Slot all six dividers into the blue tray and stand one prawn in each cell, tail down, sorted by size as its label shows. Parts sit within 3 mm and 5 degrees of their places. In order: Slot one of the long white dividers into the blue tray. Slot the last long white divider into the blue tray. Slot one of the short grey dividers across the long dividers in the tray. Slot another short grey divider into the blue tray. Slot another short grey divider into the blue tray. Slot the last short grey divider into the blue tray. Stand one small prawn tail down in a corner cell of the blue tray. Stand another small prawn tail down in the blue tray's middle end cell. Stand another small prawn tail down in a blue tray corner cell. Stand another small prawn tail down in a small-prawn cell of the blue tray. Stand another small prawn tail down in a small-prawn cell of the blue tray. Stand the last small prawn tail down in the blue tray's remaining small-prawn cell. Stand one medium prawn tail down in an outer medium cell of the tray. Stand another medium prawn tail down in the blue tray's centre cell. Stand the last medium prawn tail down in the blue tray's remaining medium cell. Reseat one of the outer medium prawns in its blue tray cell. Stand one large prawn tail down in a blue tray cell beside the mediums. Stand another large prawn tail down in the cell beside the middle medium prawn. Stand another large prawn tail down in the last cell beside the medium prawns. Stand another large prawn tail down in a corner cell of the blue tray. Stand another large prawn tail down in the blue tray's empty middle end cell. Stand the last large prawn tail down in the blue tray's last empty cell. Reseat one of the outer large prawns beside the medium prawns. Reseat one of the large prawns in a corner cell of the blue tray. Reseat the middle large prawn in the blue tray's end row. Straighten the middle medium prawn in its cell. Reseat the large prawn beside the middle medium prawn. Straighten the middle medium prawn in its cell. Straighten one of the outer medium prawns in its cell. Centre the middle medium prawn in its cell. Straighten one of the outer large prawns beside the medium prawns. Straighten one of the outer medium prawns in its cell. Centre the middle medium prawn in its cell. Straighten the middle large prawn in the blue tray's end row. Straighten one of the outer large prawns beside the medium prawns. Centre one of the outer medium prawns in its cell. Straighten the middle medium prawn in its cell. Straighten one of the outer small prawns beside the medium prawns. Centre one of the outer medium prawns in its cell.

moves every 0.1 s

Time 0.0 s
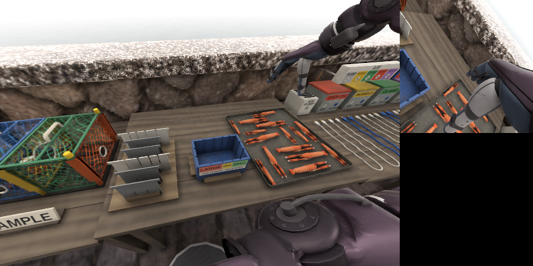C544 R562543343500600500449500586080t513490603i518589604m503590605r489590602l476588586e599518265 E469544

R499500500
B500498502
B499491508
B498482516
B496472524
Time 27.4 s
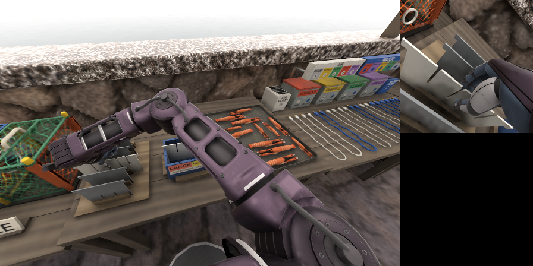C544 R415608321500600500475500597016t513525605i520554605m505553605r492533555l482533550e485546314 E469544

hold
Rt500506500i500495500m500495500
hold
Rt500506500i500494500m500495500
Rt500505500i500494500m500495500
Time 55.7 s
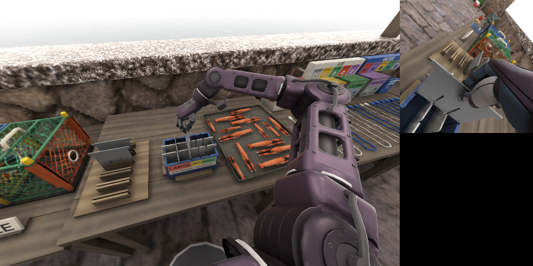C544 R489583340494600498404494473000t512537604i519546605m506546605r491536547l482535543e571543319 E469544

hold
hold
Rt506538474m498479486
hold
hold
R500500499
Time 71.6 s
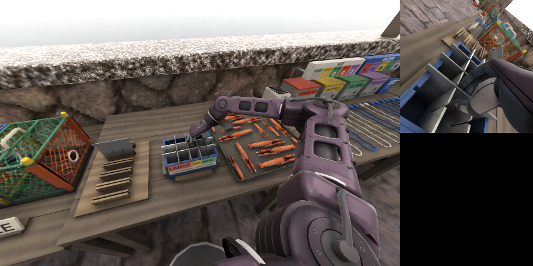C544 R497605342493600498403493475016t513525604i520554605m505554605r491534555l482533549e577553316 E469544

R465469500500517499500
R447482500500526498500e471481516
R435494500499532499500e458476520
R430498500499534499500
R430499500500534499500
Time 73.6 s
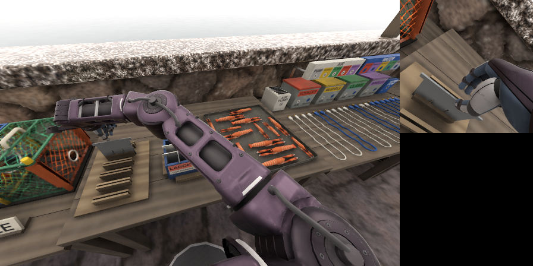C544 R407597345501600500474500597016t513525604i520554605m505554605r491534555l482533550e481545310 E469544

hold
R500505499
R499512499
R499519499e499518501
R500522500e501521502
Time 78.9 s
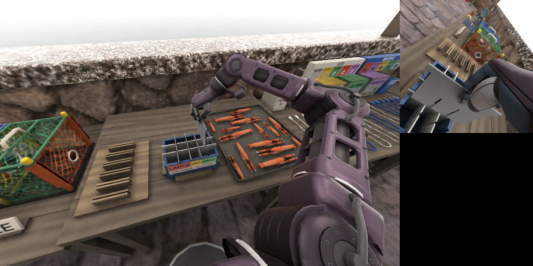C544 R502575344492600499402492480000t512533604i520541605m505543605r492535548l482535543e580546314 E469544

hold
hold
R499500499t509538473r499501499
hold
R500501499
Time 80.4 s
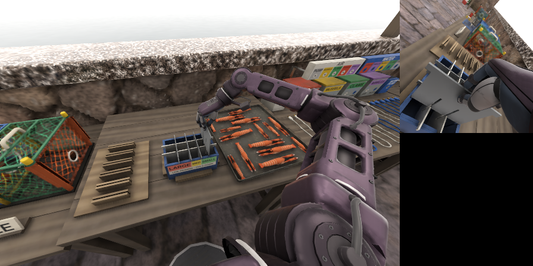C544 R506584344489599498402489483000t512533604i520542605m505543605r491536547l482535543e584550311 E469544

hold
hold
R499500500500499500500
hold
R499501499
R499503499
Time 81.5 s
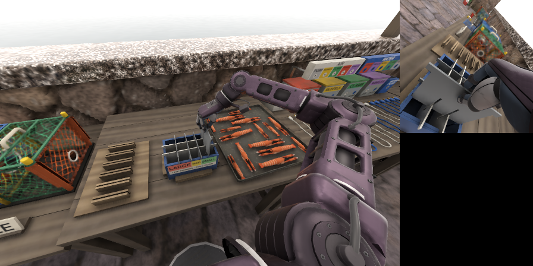C544 R505586344489599498402489482000t512533604i520542605m505543605r491536547l482535543e584551311 E469544

Rt509538474i492477487m498480486
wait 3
R499499499
hold
hold
R499506499
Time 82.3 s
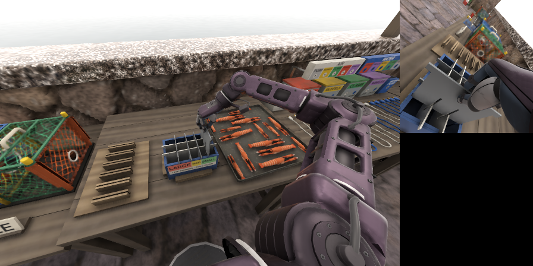C544 R505586344489599498402489482000t512533604i520542605m505543605r491536547l482535543e584551311 E469544

R499514499
R499524499
R499531499
R499535499500500499500
R499535499
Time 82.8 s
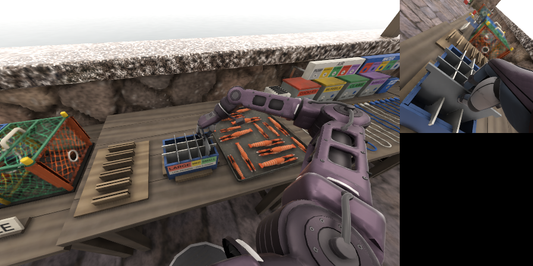C544 R505600344490599497402489482000t512533604i520542605m505543605r491536547l482535543e584554311 E469544

R499529499e499503503
R499522499
R500514499
R500511499t507530483i494482491m498484490
Rt502511496i498494498m499494497
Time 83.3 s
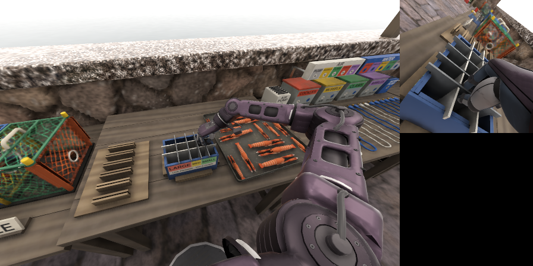C544 R505610344490599498402489482000t512533604i520542605m505543605r491536547l482535543e583556312 E469544

Rt500499500i500501500m500501500
Rt500497500i500504501m500503500
Rt500496500i500505501m500505500
Rt501492500i501514500m500510500r500500503l500499501
R499500499i500516498m500508500r500499503l500498505
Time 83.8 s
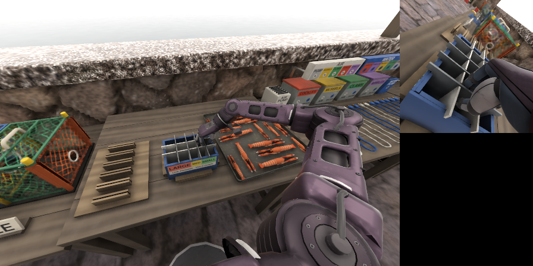C544 R505610344490599498402489482011t512525604i520550607m505549604r491536549l482534544e583556312 E469544

Rt500498500i500511499m500507500r500498506l500499504
Rt500501500i500502499m500505501r500499503
Ri500497500m500506501r500501503l500500501
Rm501507502r500500502l500500501
Rl500500501
Rm501507502l501500501
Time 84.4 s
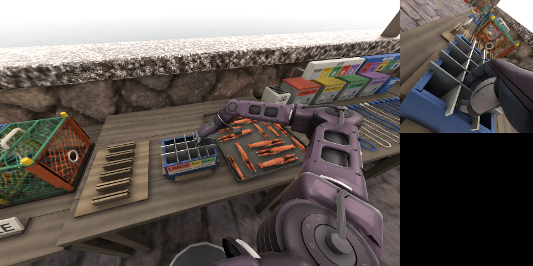C544 R505610344489599498402489482015t513525604i520554605m505552604r491534554l482533548e582556312 E469544

Rm501507502r500500501l501500501
R497499498500499499500m500508502
Rl500500501
hold
R497496499m501508502
R497490499m501509502
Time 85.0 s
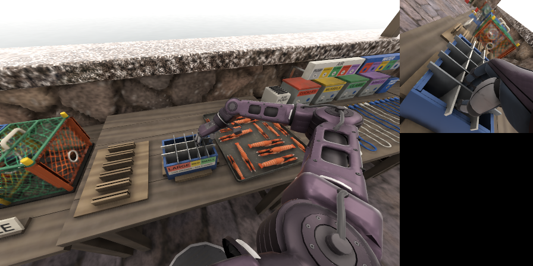C544 R505609344490599497402490482016t513525604i520554605m505553605r491534555l482533549e582556312 E469544

R497480499m501508502
R497469498
R499467498m500503501
R500473499m499496499
R500484500m499494498
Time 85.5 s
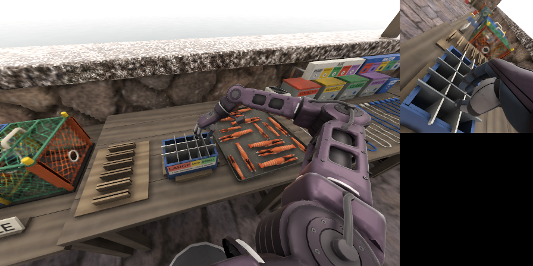C544 R505596344490599498402490481018t513525604i520554605m505557606r491534555l482533549e583553311 E469544

hold
R499498499
Rm500499500
hold
B500499499
B503497492
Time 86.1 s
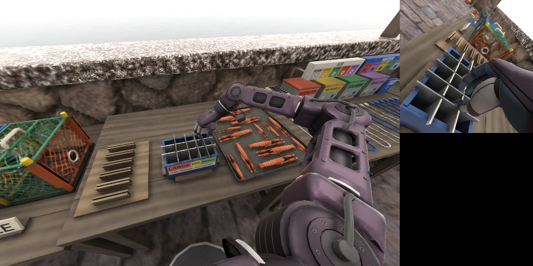C544 R505595344490600498402490481016t513525604i520554605m505554605r491534555l482533549e583553311 E469544

B508491479
B514485464
B519479450
B523474438
B525470430
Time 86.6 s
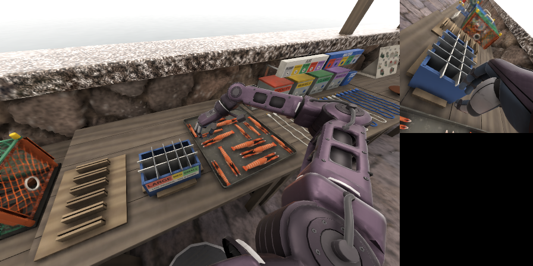C544 R506596344490600497402490481016t513525604i520554605m505554605r491534555l482533549e581553311 E469544

B527467426
B527467425
B526468426
B524471432
B521475442
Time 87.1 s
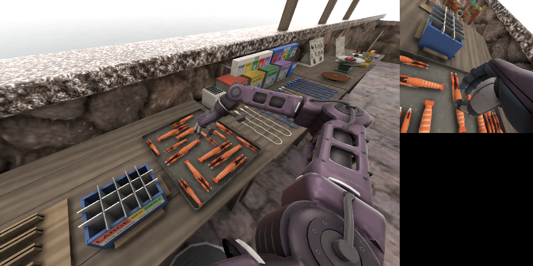C544 R505596344490599497402490481016t513525604i520554605m505554605r491534555l482533549e581553311 E469544

B517481454
B512487468
B507493482
hold
hold
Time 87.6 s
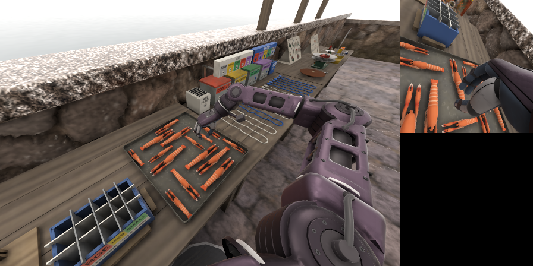C544 R505596344490599497402490481016t513525604i520554605m505554605r491534555l482533549e583553311 E469544

hold
hold
hold
E503501
E521504
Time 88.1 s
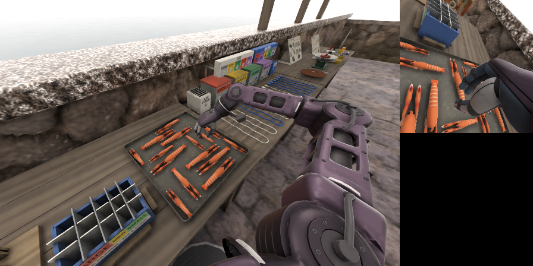C544 R506596344490599497402490482016t513525604i520554605m505554605r491534555l482533549e584553311 E470544

E551511
E582517
E599521
E594520
E568514
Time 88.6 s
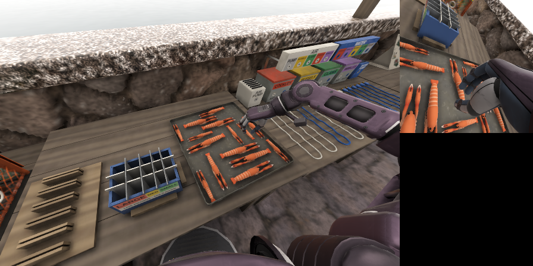C549 R552594333490599502403490523016t513525604i520554605m505554605r491534555l482533549e610551271 E493549

hold
hold
hold
hold
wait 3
Rt500498501i500503501m500499499
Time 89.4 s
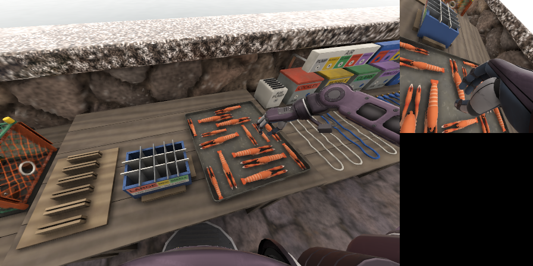C550 R561593328490599502406490531016t513525604i520554605m505554605r491534555l482533549e613551262 E499550

Rt500490502i499513503m499491493
Rt500477502i497525502m499483477
Rt500470499i496529498m500486469
Rt500475497i495521496m501494472
Ri495510497m501500482
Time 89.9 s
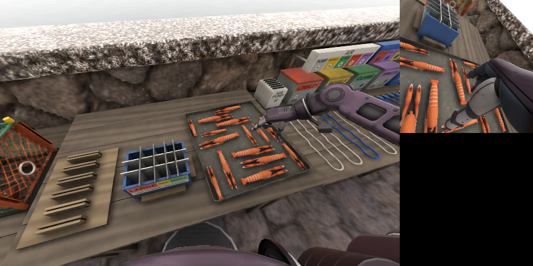C550 R561593328490599502406490531057t513493604i515587605m505537569r491534555l482533549e613551262 E499550

Rm501500490
hold
Rt500503501i500499501
R504502498501498500500t500517501i500489501
R511506495503496499500t500516501i500488501
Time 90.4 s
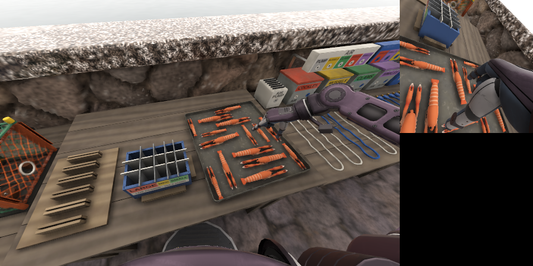C550 R562594328490599503405490530046t512500605i513581606m506537563r491534555l482533549e613551261 E499550

R524512491507492498500t500511500i500488500
R536518487510488497500t500510500i500489500
R546524483513484497500t500513500i500487500
R550527482514482497500t500512500i500488500
R553528481515481496500t500509500i500488500
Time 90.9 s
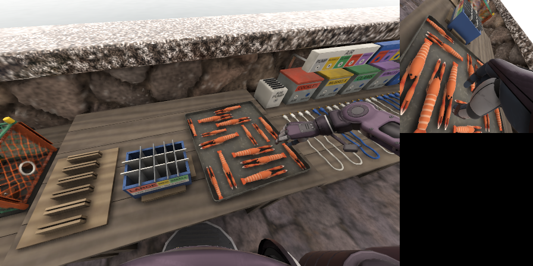C550 R582605322492598520401490505019t512518605i513562605m506537563r491534555l482533549e616553251 E499550

R554529482515481496500t500508500i500489500
R552527482514482496500t500501499i500497499
R549526484513483496500t501515496i502485496m500500498r500500499l501500499
R539520487511486496500t500504500i500497500m499500500r500499500l501500501
R527514491508490497500
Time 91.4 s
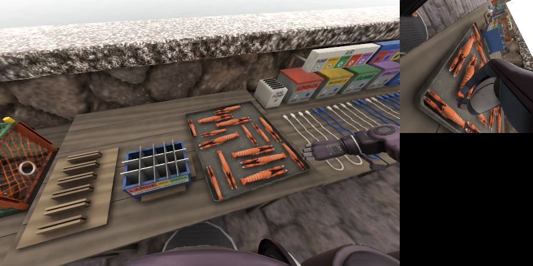C550 R606617314488592539403498476002t513528604i513549604m505537562r491534555l482533550e617555246 E499550

R514508495505494498500t500504499i500496499l500500501
R505503498t500499501i500502501
hold
Rt500497501
hold
R498501500
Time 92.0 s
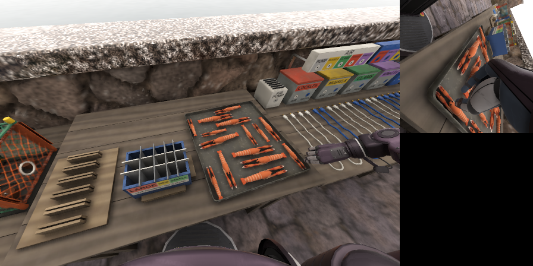C550 R608618313488591541404500472005t513527605i513552606m505537562r491533555l482533550e617555246 E499550

R495507499500499500500
R492513499500498500500
R491519498499497500500
R492520499500497499500
R495518499
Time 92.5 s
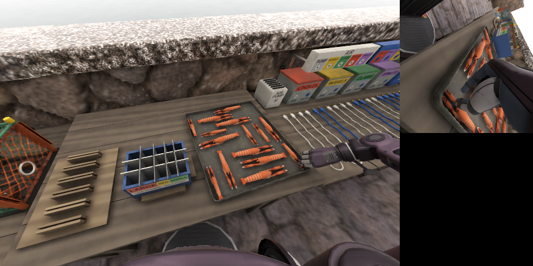C550 R605625313487591540405500469005t513526605i513552606m505537563r491533555l482533550e616556248 E499550

R497512499500500500500
R496506499500504500500
R494502499500507500500
R490502498500512500500
R489501498499514500500
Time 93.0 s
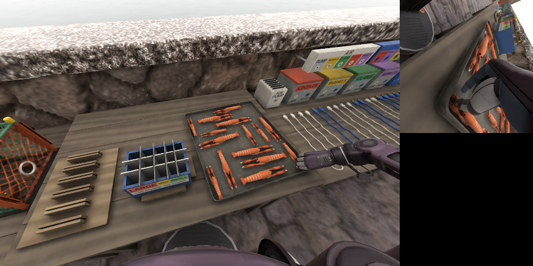C550 R603628313491591541403500477006t512526605i513552606m505537563r491533555l482533550e617556246 E499550

R490499498500513500500
R493498499500509500500
R496494499
R500490499t500493500i499508500
R504489499t500493500
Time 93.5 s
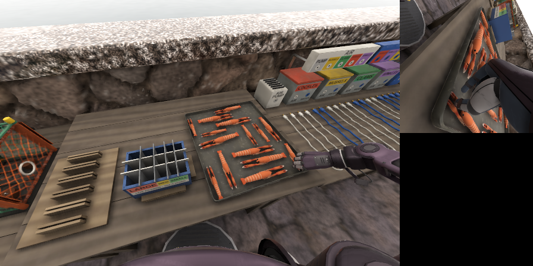C550 R601626312496591542400500491008t513525605i513554606m505537563r491533555l482533550e617554241 E499550

R508491499
R509493499
R508495499
R504497500
hold
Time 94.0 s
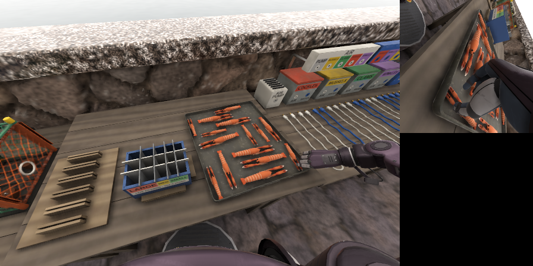C550 R605623311496591542400500491016t512519605i513560606m505537563r491533555l482533550e617554240 E499550

hold
hold
R499506499
R499512498
R499515499
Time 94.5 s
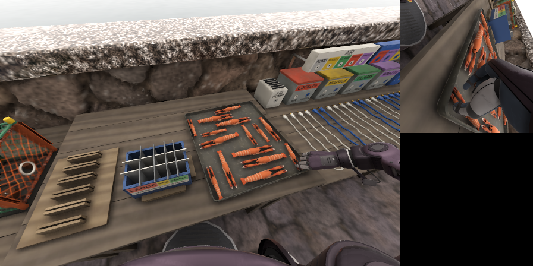C550 R605626311496591542400500490016t512519605i513560606m505537563r491533555l482533550e617554241 E499550

R499514500
R499509500
hold
hold
Rt500506500i500494500
hold
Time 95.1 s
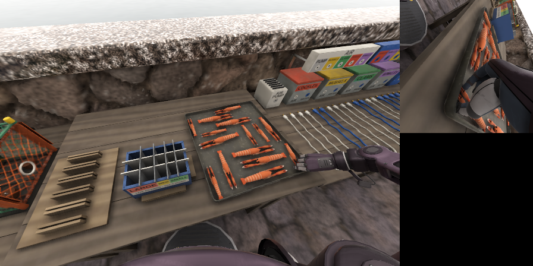C550 R605629311496591542400500491015t512520605i512559606m505537562r491533555l482533550e617555242 E499550

Rt501506500i501493500
Rt500505500i501492500
Rt501502500i501495499
Rt500503499i501494498m501500499r500501499l500500499
Rm501500498r500501498l500500498
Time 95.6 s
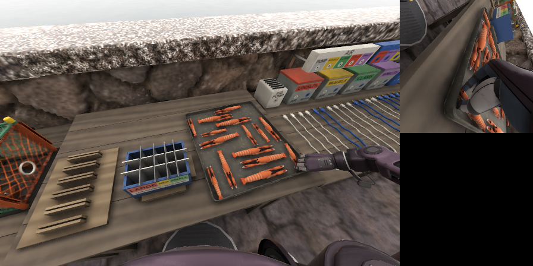C550 R605629311496591542400500491009t512524605i512555606m505537562r491534555l482533550e617555242 E499550

hold
Rt501503499m500500498
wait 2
R499492501
R499482501
R498469503
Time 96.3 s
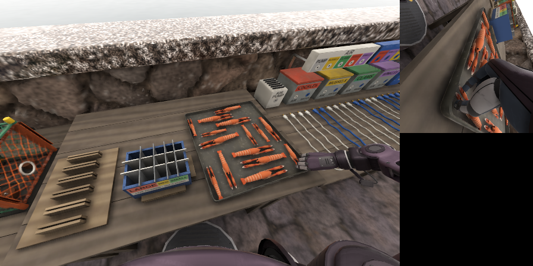C550 R605626311496591542400500490009t513524605i513554606m506537560r491534553l482533548e617554241 E499550

R498459505
R498451510
R497447514
R497443516
R493442515
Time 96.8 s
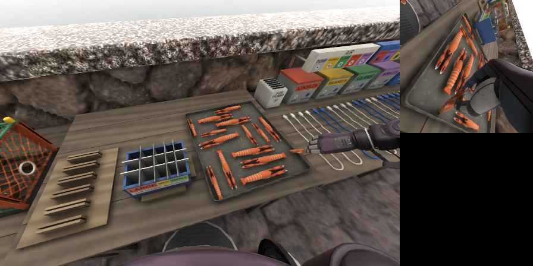C550 R604603316496591542400500491009t513523605i513554606m506537560r491534553l482533548e617552239 E499550

R475449507499499500500
R454462498497498500500
R439473491496497500500
R434479490495497500500
R432483490495497500500
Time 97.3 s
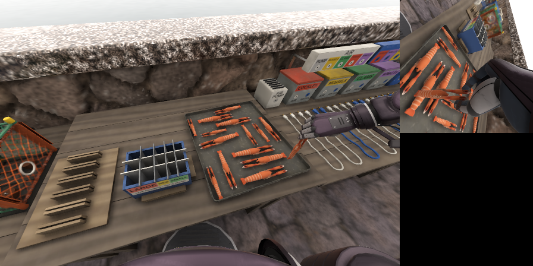C550 R583584316496593537401501488009t513523605i513554606m506537560r491534553l482533548e617551241 E499550

R432484490496497500500
R431484489496497500500
R432483490495497500500
R432483490495497500500
R432483490495497500500e486492545
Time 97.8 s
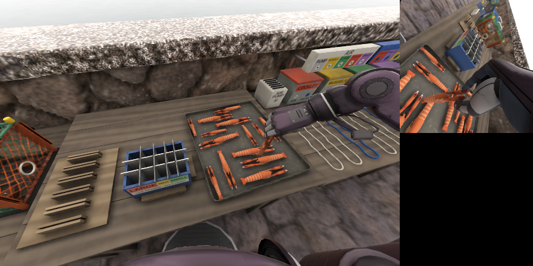C550 R550576311496595530401501483009t513523605i513554606m506537560r491534553l482533548e615551256 E499550

R432484489495498500500e482487549
R432484489495498500500e475486554
R432488489495497500500e469486555
R430490490496497500500
R431495490496498500500
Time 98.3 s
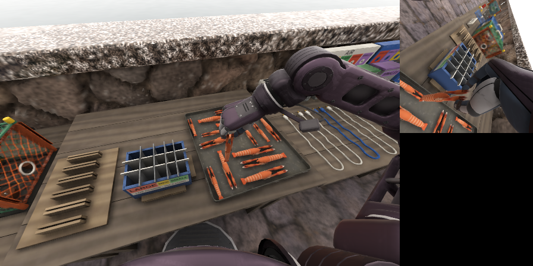C550 R517569305496597522402501479009t513523605i513554606m506537560r491534553l482533548e601543283 E499550

R431497489496498500500
R435499489496498500500e448486542
R442500491496498500500e450486533
R457500493497498500500
R472500495
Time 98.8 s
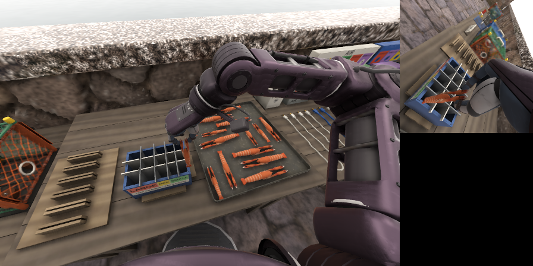C550 R488569300497599516403501475009t513523605i513554606m506537560r491534553l482533548e577536302 E499550

R487500498
R495500499
hold
hold
R499501499503500502500
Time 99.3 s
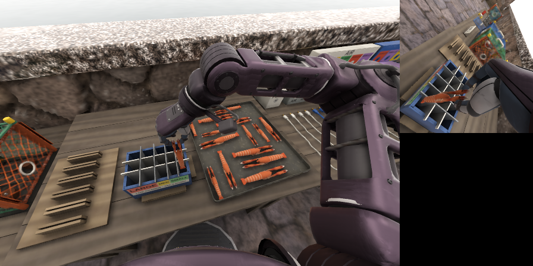C550 R485569300496599515403500475009t513523605i513554606m506537560r491534553l482533548e574536304 E499550

R500503498506500503500
R501506498511500505500
R501509498514500505500
R500511498511500504500
R499512498506500502500
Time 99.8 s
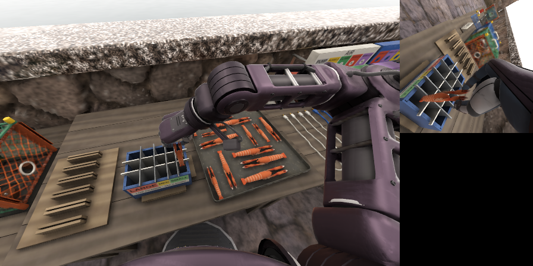C550 R485572300489594532403498474009t513523605i513554606m506537560r491534553l482533548e577538302 E499550

R499508499
hold
hold
hold
R499509499
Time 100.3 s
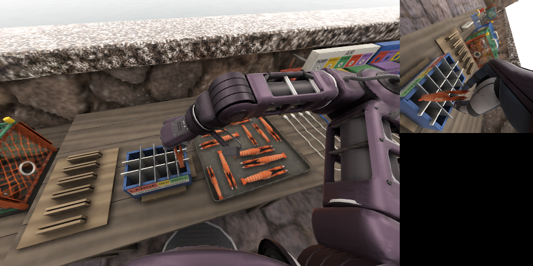C550 R485574300489594533403497474009t513523605i513554606m506537560r491534553l482533548e578539302 E499550

R499520499
R499534499501500501500
R499542499
R499547498502500501500e501532502
R499545498
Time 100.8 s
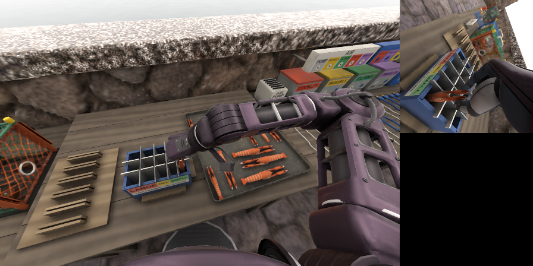C550 R485591300488593534403497475009t513523605i513554606m506537560r491534553l482533548e578551303 E499550

R499534498
R499522499
R499510499
hold
hold
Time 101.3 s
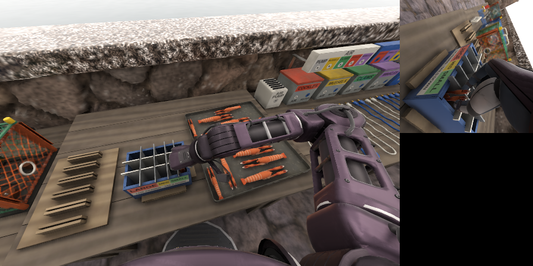C550 R485601299487593535403497474009t513523605i513554606m506537560r491534553l482533548e578558303 E499550

hold
Rt500502500i500498500
Rt500501500i501500500
Rt500498500i500502500
Rt500496500i500504500
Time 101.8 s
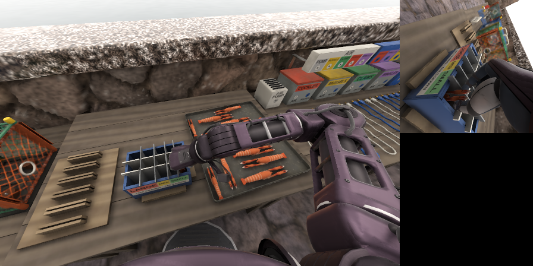C550 R485601299487593535403497474011t513522605i513555606m506537560r491534553l482533548e578558303 E499550

Rt500494500i500507500m500500501r500500501
Rt500496500m500500502l500500501
Ri500503500r500500501
Rr500500501
R499496500m500500501l501500501
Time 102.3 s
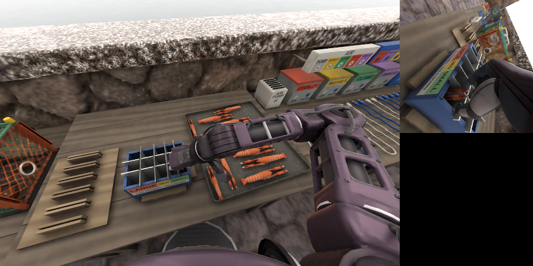C550 R485601299488593535403497474019t513517605i513562606m506537561r491534554l482533549e578558303 E499550

R499490500i500499500
R499481501r500500501
R498473502
R498471504
R497476505
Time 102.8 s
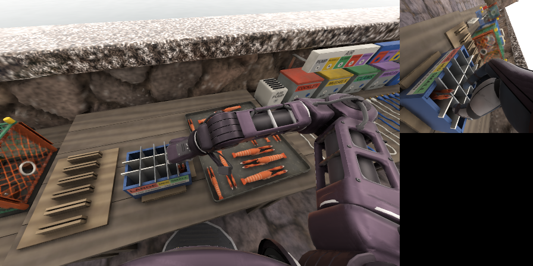C550 R485592301488593535403497474019t513517605i513561606m506537562r491534556l482533550e578551304 E499550

R498485504
R498493503
R499498501
hold
hold
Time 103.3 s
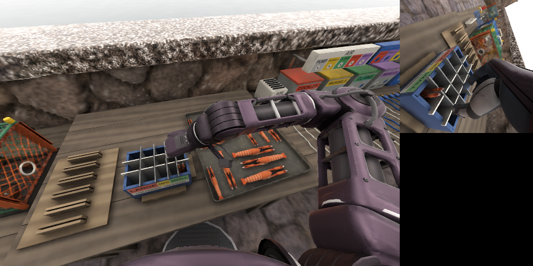C550 R485588302488593535403497474019t513517605i513561606m506537562r491534556l482533550e578548303 E499550

hold
hold
hold
R499500499
hold
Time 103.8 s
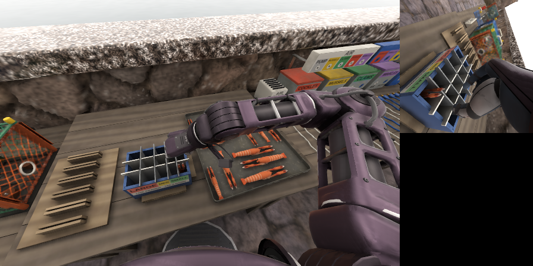C550 R485588302488593535403497474019t513517605i513561606m506537562r491534556l482533550e578548303 E499550

hold
R498503499496500498500
R498506498490499496500
R498512498482498493500
R498517497476498491500
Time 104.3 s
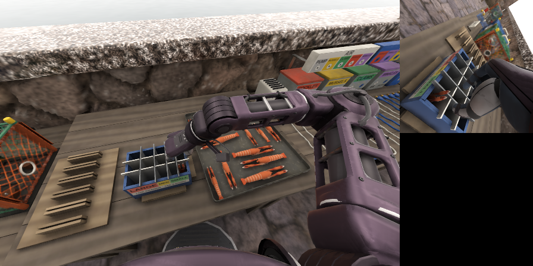C550 R485591301493598519404499473019t513517605i513561606m506537562r491534556l482533550e576549305 E499550

R498520498478498492500
R498520498485499495500
R499519499493499498500
R499518498497500499500t500506500i500494500
R499511499
